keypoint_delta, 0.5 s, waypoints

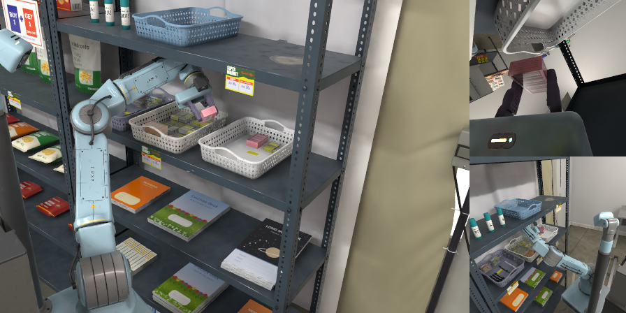R -39 443 1147, 50 54 -68, 86 -29 41, 39. Base. Camera 574, 2 45 89, 100 -5 0

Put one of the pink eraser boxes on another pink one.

R428520522482537533455576548 B500500500
